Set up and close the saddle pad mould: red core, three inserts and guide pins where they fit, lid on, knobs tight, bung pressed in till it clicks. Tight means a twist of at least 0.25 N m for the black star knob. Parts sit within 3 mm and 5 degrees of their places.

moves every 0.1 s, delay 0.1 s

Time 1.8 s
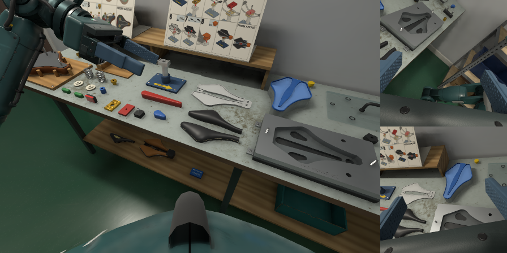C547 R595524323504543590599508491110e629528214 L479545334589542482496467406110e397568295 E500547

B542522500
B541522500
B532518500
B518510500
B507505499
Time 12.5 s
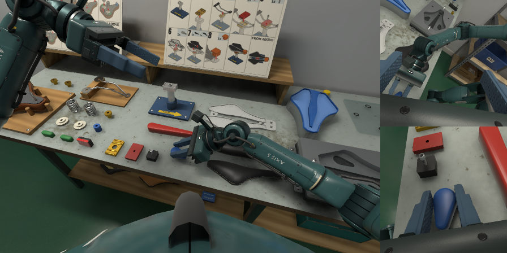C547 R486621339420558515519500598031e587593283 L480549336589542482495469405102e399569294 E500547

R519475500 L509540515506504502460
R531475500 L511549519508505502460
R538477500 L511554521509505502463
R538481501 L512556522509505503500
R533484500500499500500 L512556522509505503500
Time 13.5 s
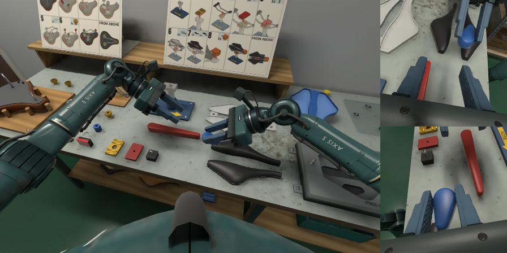C547 R510605340420557515518500598031e605583277 L491604356581555479477497403047e419580299 E500547

L505525510504502502500
L503513506
L501504502501500500500
L500500500
hold
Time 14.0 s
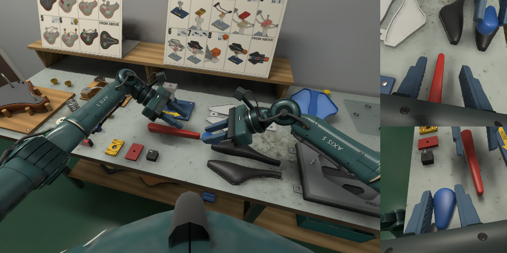C547 R510604340420557515518500598031e606583277 L492610359579557480475500403047e423580300 E500547

hold
L499504500
L498510501
L497516501500499500500
L496519501
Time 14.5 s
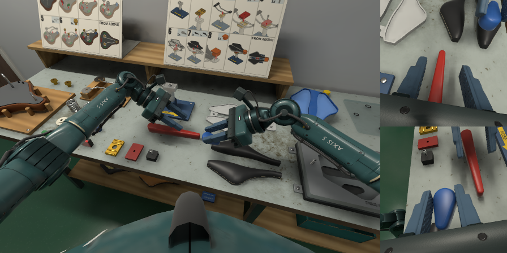C547 R510605340420557515518500598031e605583277 L491614359580557480476500403047e423581300 E500547

L495521502
L495521502
L496517501
L497512501
L499506501
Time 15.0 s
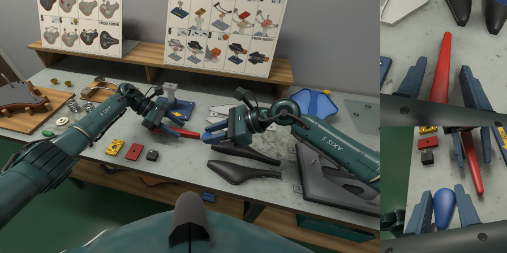C547 R510605340420557515518500598031e606583277 L489624360580557480476500403047e425582299 E500547

L500502500
hold
L499500500500500500460
L500500500500500500460
L500500500500500500460
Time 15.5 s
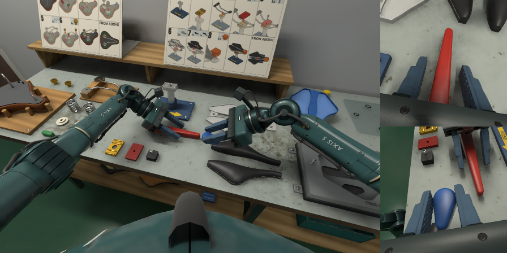C547 R510605340420557515518500598031e606583277 L489625360580557480476500403037e426582299 E500547

L500500500500500500463
hold
hold
hold
hold
L500491500
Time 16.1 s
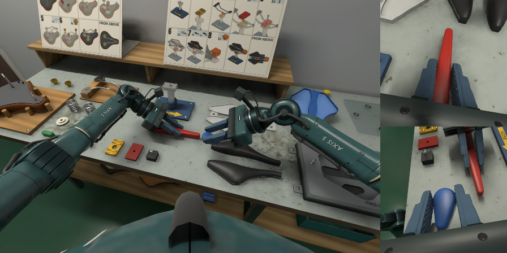C547 R510605340420557515518500598031e605583277 L489625360580557480476500403021e426582299 E500547

L500480499
L501468497500499500500
L502462493500497500500
L506465481500494500500e475509484
L509475470500491500500e472517475
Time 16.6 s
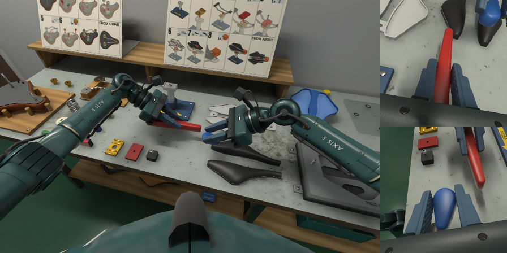C547 R510605339419557515518500598031e605583277 L490609356580558485481500402021e417583296 E500547

L510498468500490499500
L509517474500492499500
L506525483499495499500
L503521491
L500513497
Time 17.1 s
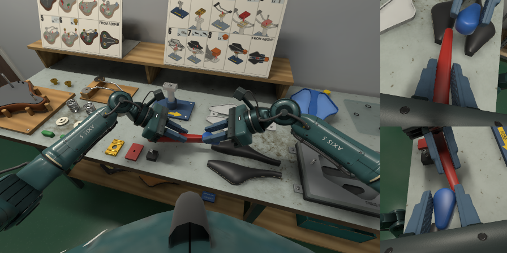C547 R510604340420557515518500598031e605583277 L494616344582557495494500400021e410591284 E500547

L500504499
L500499500501500501500
hold
hold
R500499500
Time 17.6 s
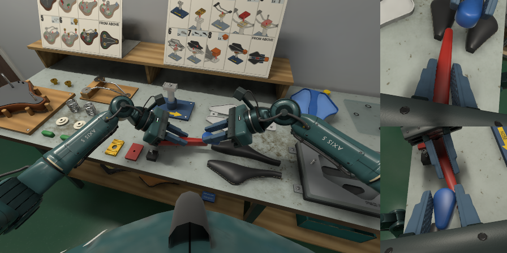C547 R510604340420557515518500598031e606583277 L494617344582558495494500400021e410592284 E500547

R500495500e500496500 L500495500e500496500
R500488500e500488500 L500487500e500488500
R500480500e500481500 L500479500e500481500
R500475500e500478501 L500474500e499477501
R500474500e500478501 L500473500e499477501
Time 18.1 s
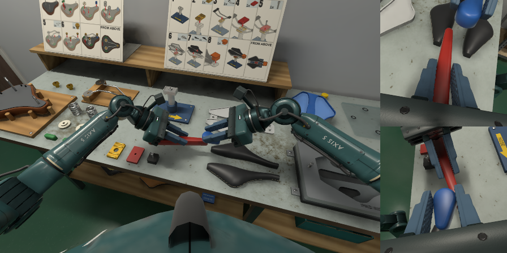C547 R510603340420557515519500598031e606583277 L494616344582557495494500400021e410591284 E500547

R500478499e500479500 L499478500e499479500
R500480499e500479500 L500480499e499480499
R500480500e500480500 L500480499e499480499
R500479500e500480500 L500479500e500480500
R500482500e500481499 L500482500e500480499
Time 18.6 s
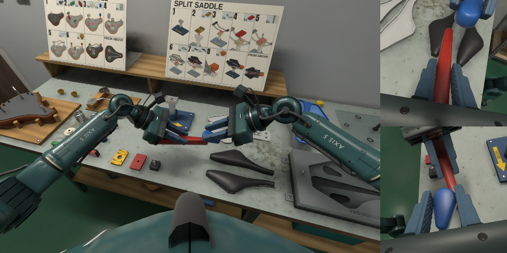C547 R510603340420557515519500598031e606583277 L494615344582557495494500400021e409591284 E500547

R500489500e499484498 L500488500e501484499
hold
hold
hold
hold
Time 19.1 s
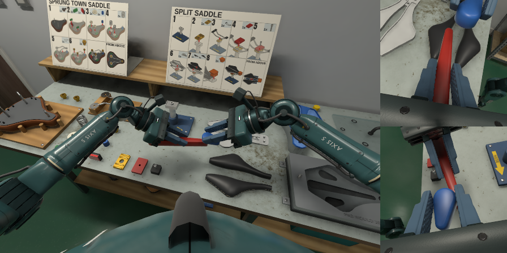C547 R510605340420557515518500598031e605583277 L494617344582557495494500400021e410592284 E500547

hold
B500499499
B501497497
B503493493
B505488489
R501500500 B507484485
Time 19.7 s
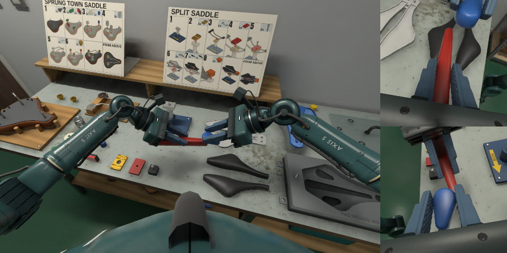C547 R510604340420558515519500598031e606583277 L494617344582557495494500400021e410592284 E500547

B508480481
B509477478
B510473475
B511471472
B512468469
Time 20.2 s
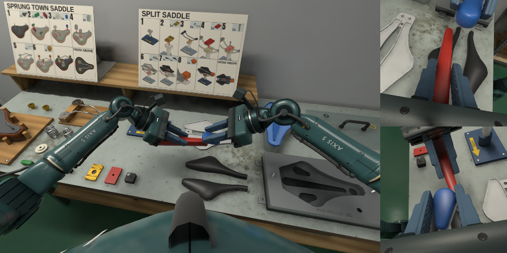C547 R510605340420558515519500598031e606583277 L494617344582557495493500400021e410592284 E500547

B514466467
B514464466
B514462464
B515461463
B515461463
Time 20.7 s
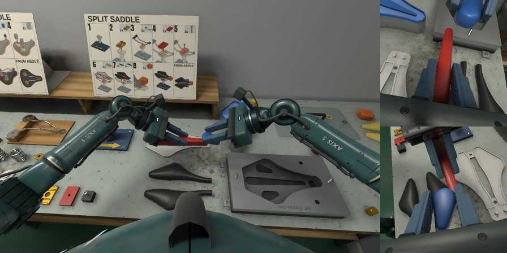C547 R510604340420557515518500598031e605583277 L494617344582557495493500400021e410592284 E500547

B515461463
B514461463
B514462464
B514464465
B514466467
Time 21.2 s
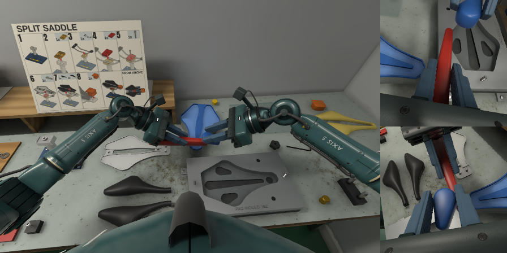C547 R510605340419557515518500598031e605583277 L494617344582558495493500400021e410592284 E500547

B513468469
B511470471
B510473474
B509476477
B508480481
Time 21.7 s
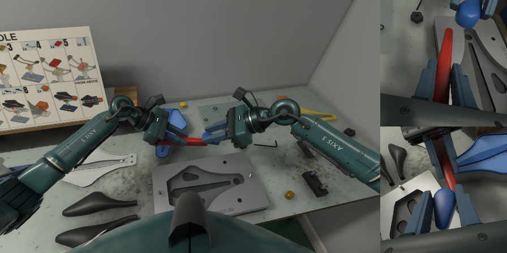C547 R510604340419557515518500598031e605583277 L494617344582558495493500400021e410592284 E500547

B507484484
B506488488
B504491492
B502495496
hold
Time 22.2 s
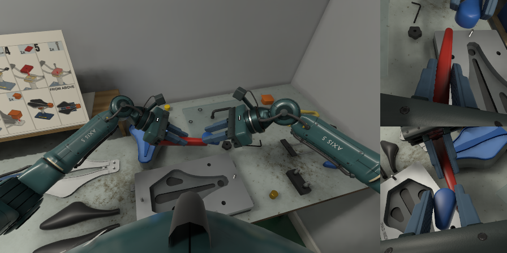C547 R510605340419557515518500598031e605583277 L494617344582558495493500400021e410592284 E500547

hold
hold
hold
L501500499
L502502492500498500500
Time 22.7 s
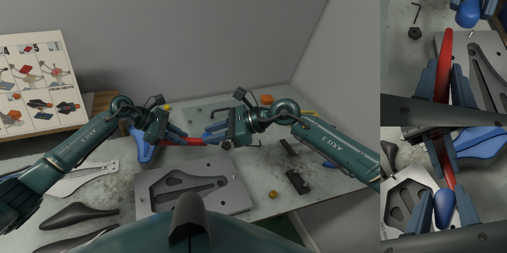C547 R510605340420557515518500598031e605583277 L494617344582558495494500400021e410592284 E500547

L504506484500495500500
L506511476500493500500
L508513470500491500500
L509516463499489500500
L510518458499488500500
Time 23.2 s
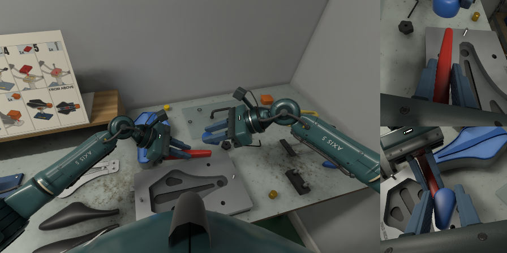C547 R510605340419557515518500598031e605583277 L498623330581558507508500400021e404597271 E500547

L510517460500489499500
L509514465500490499500
L507511473500492500500
L505507481500494500500
L503504490
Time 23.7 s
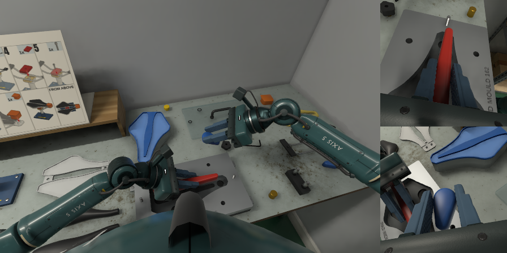C547 R510604340420557515518500598031e605583277 L502631314579557521525500403021e401602255 E500547

hold
hold
hold
hold
L499501500
L499504501500500501500
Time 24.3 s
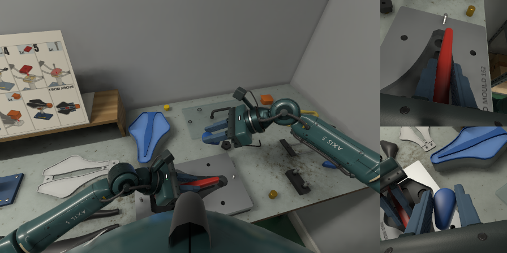C547 R510604340420557515518500598031e605583277 L502631313579557521525500403021e401603255 E500547

L498505501
L499505501
L498505501
L499504501
L498504501500500501500
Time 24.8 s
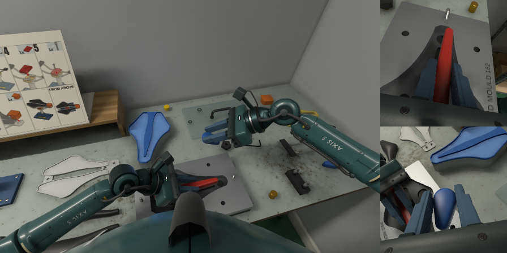C547 R510604340420557515518500598031e605583277 L502634314579558521525500403021e401603255 E500547

L499504501
L498505501500500501500
L499504501
L498504501
L499504501
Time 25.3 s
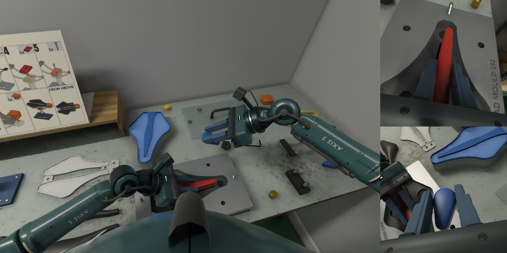C547 R510604340420557515518500598031e605583277 L501637314578558521525501403021e401603255 E500547

L499505501499500501500
L499505501
L499505501
L499505500
L500504499
